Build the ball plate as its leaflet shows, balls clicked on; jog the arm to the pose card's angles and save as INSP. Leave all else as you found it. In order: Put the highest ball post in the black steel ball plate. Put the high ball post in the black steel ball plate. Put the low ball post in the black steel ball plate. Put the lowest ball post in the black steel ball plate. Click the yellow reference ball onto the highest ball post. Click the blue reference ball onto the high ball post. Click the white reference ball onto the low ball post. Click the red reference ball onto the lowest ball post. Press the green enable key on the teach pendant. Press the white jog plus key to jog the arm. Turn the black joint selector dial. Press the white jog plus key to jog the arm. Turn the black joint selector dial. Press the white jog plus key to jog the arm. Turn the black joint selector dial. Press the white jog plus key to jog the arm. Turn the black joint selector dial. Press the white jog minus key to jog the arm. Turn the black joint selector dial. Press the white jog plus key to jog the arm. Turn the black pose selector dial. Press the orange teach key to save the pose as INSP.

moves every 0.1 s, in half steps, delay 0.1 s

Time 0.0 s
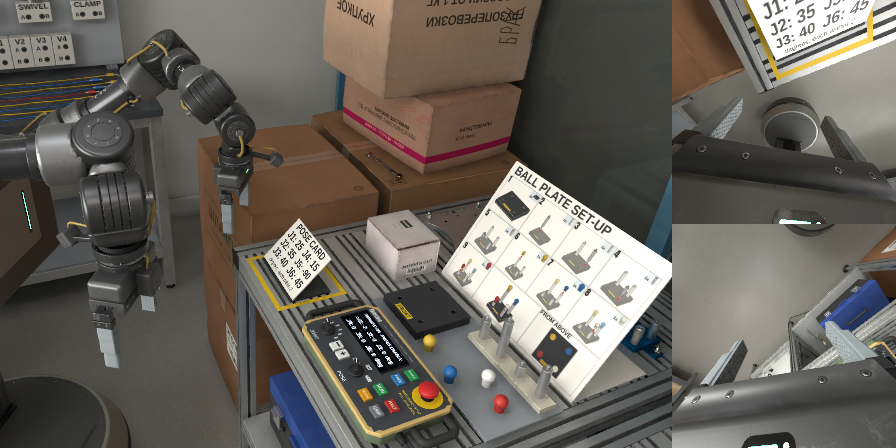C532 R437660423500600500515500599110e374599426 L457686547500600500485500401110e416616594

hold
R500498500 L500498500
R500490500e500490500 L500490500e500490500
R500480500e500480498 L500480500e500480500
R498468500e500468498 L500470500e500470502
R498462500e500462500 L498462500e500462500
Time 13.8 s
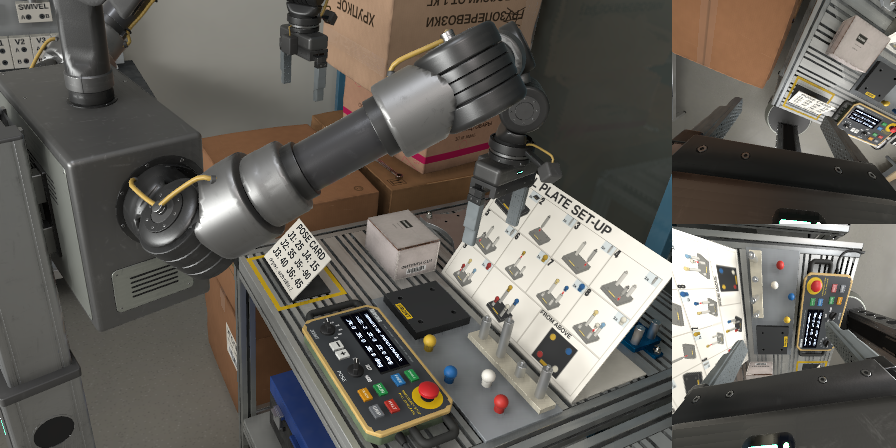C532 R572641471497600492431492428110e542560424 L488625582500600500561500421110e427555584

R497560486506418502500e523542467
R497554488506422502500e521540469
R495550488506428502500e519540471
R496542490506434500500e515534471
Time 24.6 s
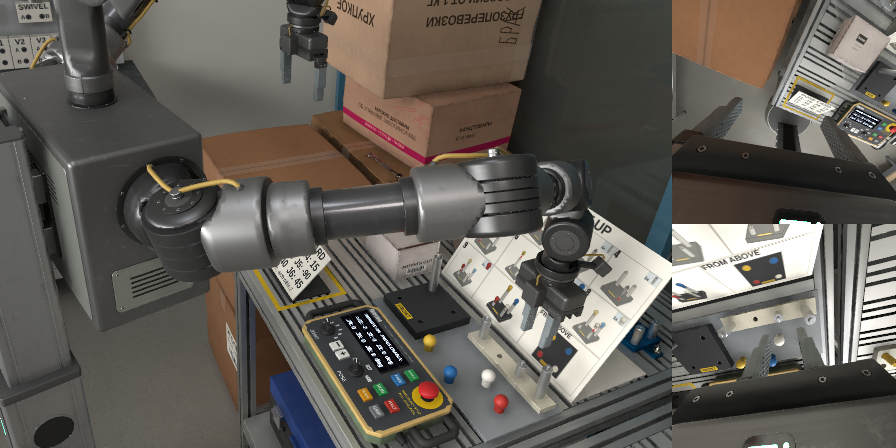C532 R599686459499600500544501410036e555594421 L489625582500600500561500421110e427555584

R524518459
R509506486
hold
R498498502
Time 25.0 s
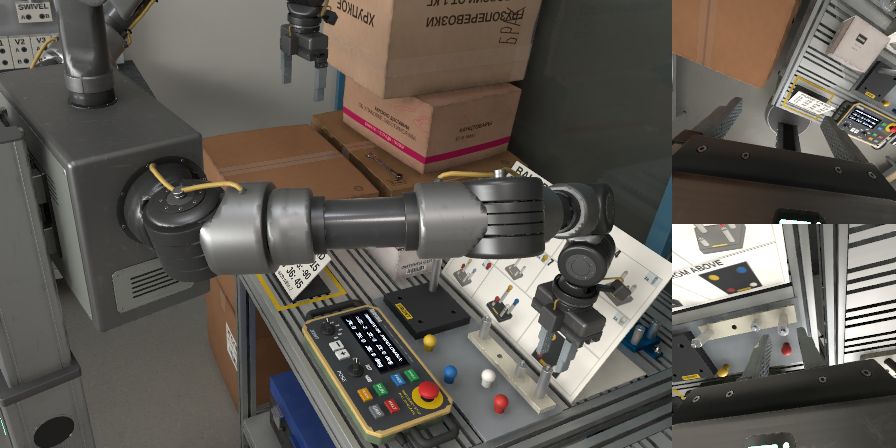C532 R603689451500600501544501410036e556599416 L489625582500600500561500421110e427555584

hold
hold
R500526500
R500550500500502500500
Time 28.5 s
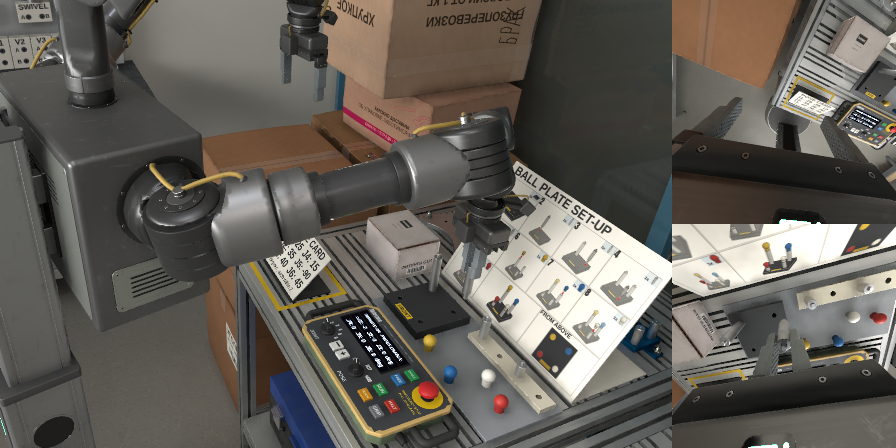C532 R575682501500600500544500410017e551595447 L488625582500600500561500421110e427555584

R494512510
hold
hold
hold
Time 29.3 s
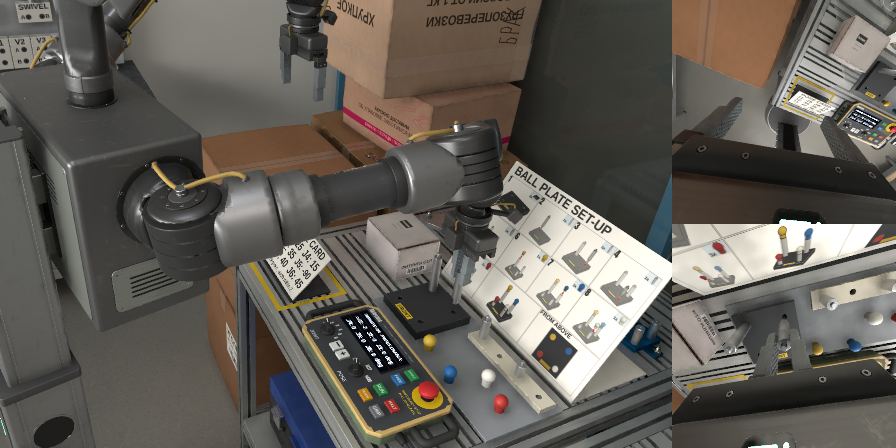C532 R573689505500600500544500410017e551600451 L488625582500600500561500421110e427555584

R498516500
R500508500
R500506500
R500506500
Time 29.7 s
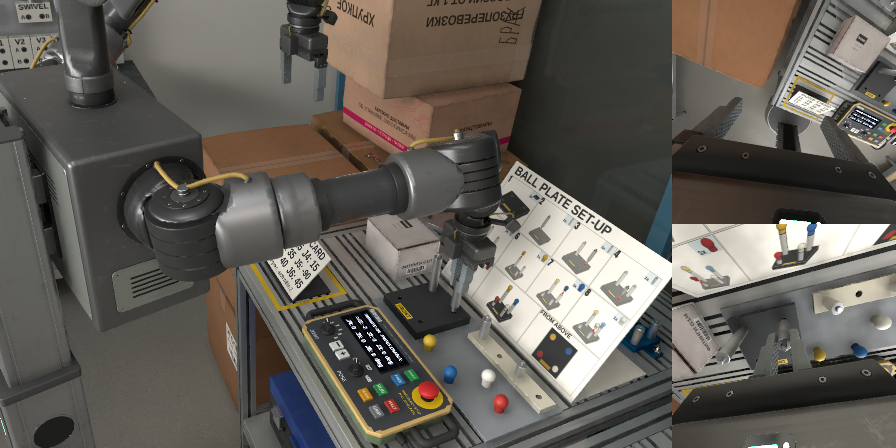C532 R573693505500600500544500410017e551603452 L489625582500600500561500421110e427555584

R500510500
R500514500
R498518500
R498516500
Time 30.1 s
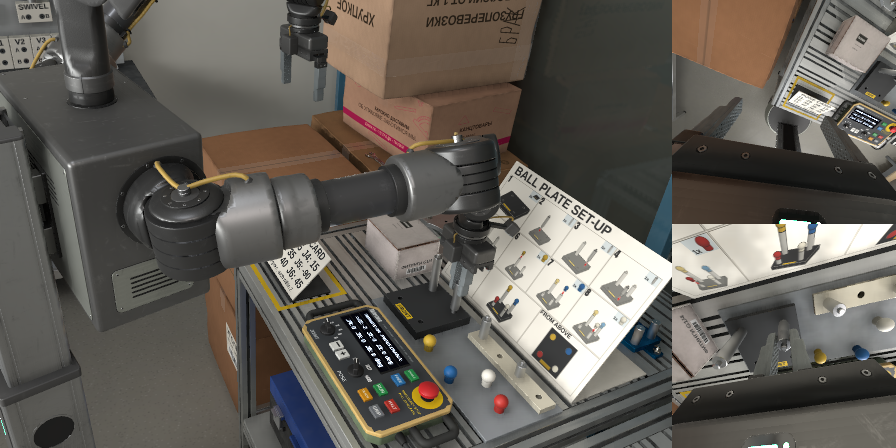C532 R573696505500600500544500410017e551604452 L489625582500600500561500421110e427555584

R500510500
hold
hold
hold
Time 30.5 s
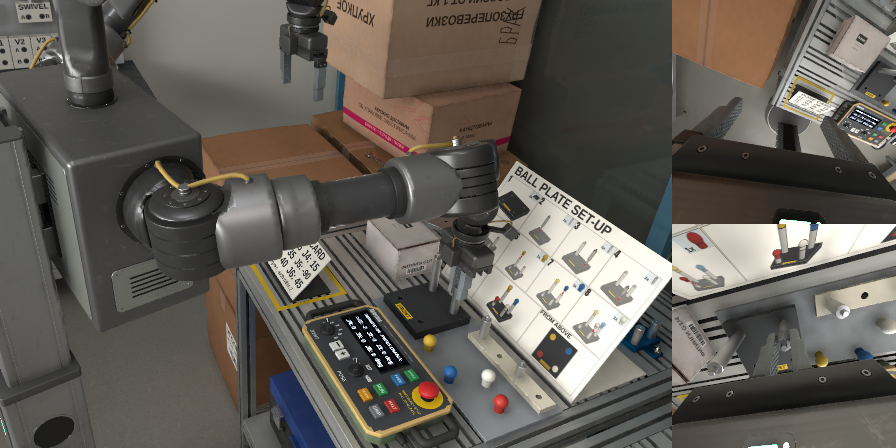C532 R573698505500600500544500410017e551605452 L488625582500600500561500421110e427555584

R500504500500500500519
hold
hold
hold
hold
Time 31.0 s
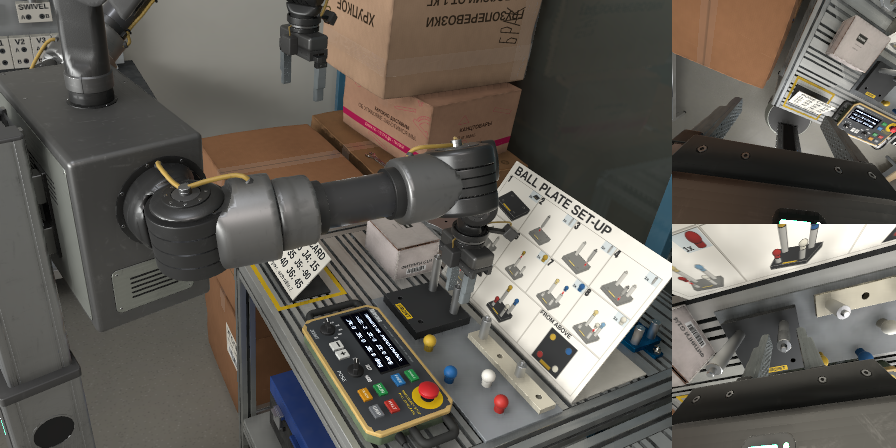C532 R573698505500600500544500410036e551606452 L488625582500600500561500421110e427555584

hold
R498478500
R500456498
R506434492
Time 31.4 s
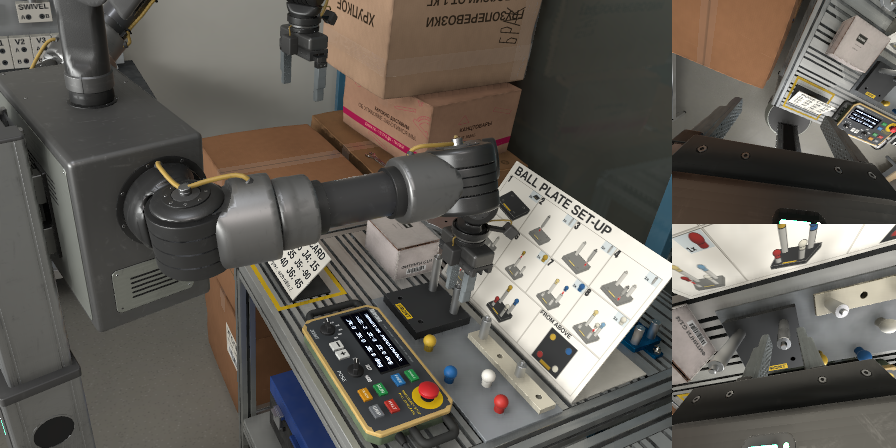C532 R573696505500600500544500410036e551605452 L489625582500600500561500421110e427555584

R515434479
R536462451
R553506428e514496451
R555538428
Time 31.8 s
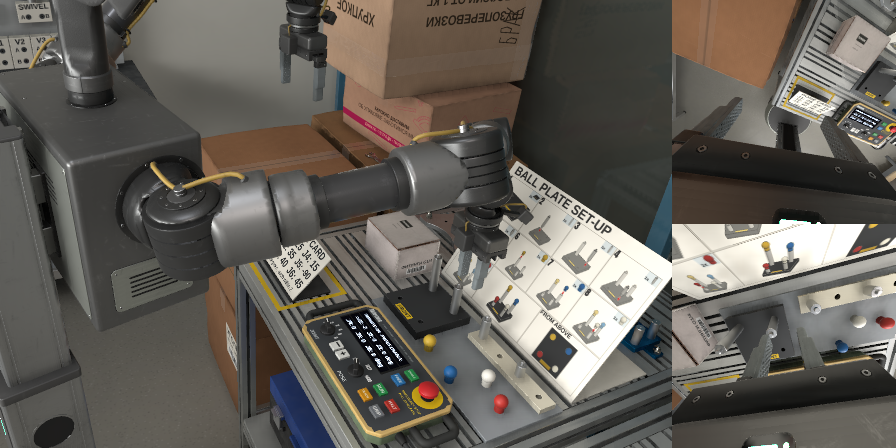C532 R578686498500600500544500410036e552598447 L488625582500600500561500421110e427555584

R542548444
R521534471
R506512490
hold
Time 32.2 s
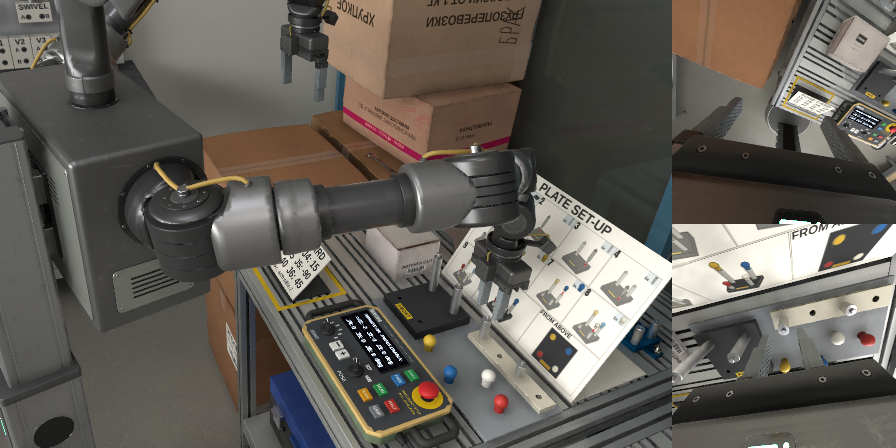C532 R585693488500600500544500410036e554602440 L489625582500600500561500421110e427555584

hold
hold
R502528500
R500552500
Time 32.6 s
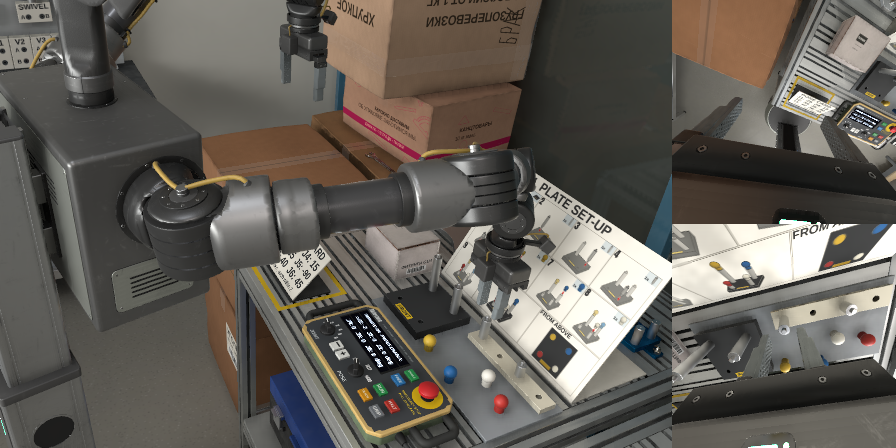C532 R585694488500600500544500410036e554602440 L488625582500600500561500421110e427555584

R498554500
R500538502
R500520500
hold
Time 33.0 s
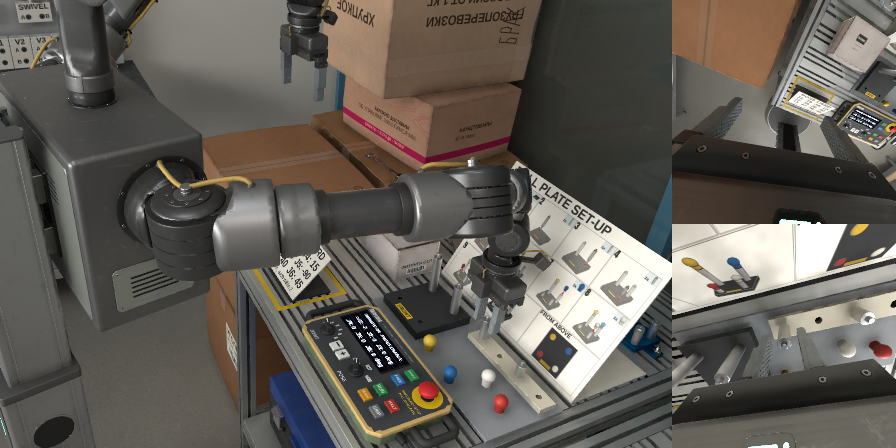C532 R585704489500600500544500410036e554608442 L489625582500600500561500421110e427555584

hold
hold
R500500500500500500464
hold
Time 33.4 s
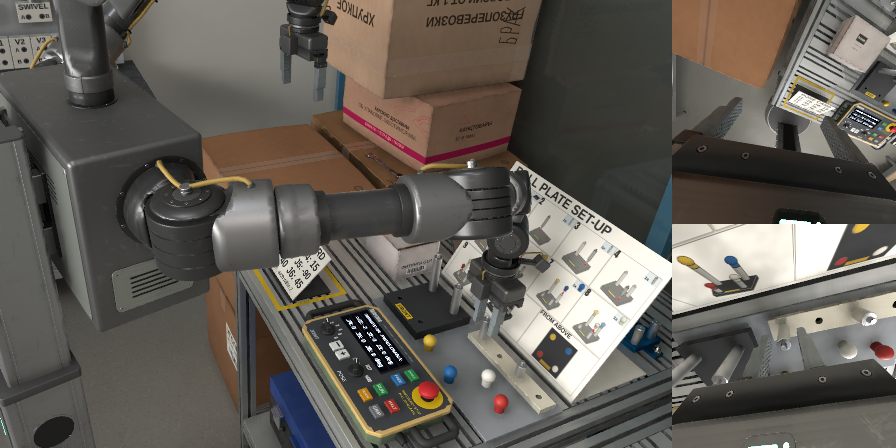C532 R585704488500600500544500410036e554609441 L488625582500600500561500421110e427555584

hold
hold
hold
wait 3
R500478500
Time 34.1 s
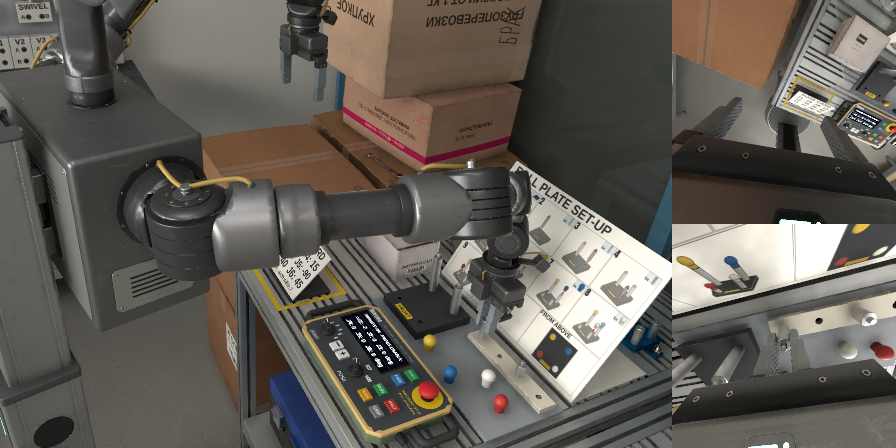C532 R585704488500600500544500410017e554609442 L489625582500600500561500421110e427555584

R496458502
R478452505
R454462510
R433470517
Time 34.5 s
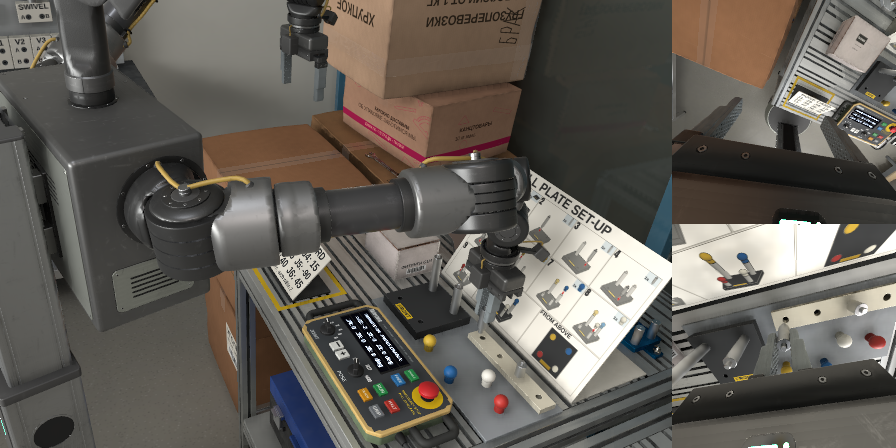C532 R582697489500600500544500410017e554605440 L489625582500600500561500421110e427555584

R421476519
R413480522
R413486522e498486504
R421494519e498490508
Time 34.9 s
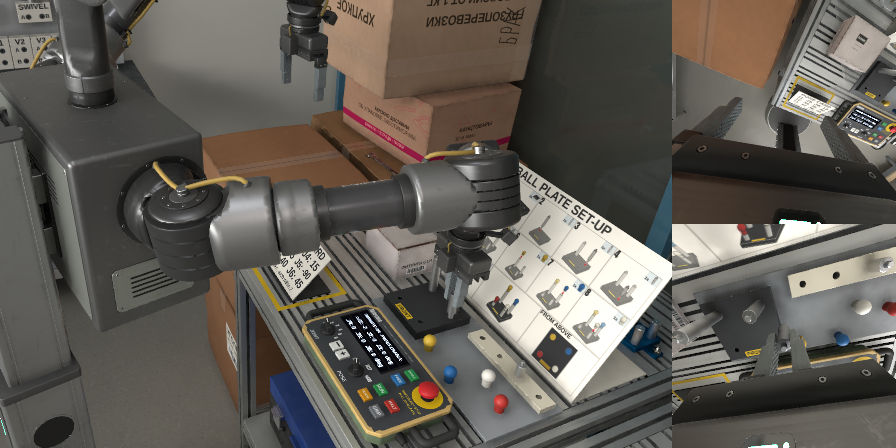C532 R568693493501600500544500410017e555601437 L489625582500600500561500421110e427555584

R433498515e498494510
R462500510
hold
R498500500
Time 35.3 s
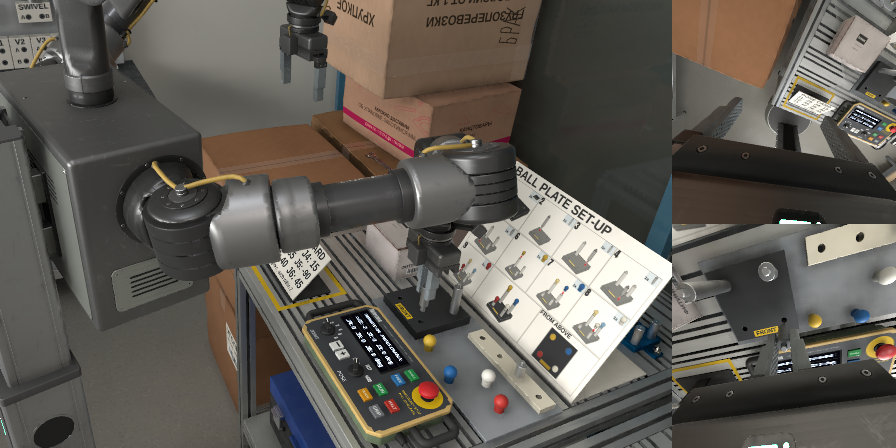C532 R555692496500600500544500410017e554600440 L488625582500600500561500421110e427555584

hold
hold
R500512500
R500526500
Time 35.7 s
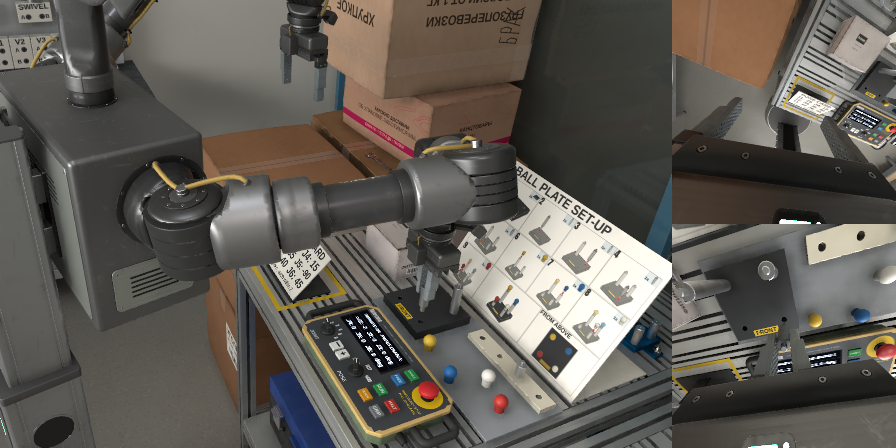C532 R555692496500600500544500410017e554600440 L489625582500600500561500421110e427555584

R500532498
R500526498
R500516500
R500510500
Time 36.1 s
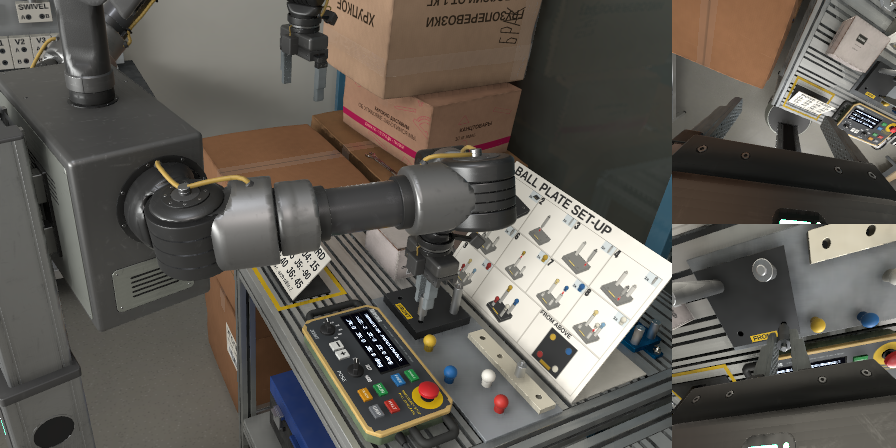C532 R555698496500600500544500410017e554603440 L489625582500600500561500421110e427555584

R500506500
R500506500
R500508500
R500514500
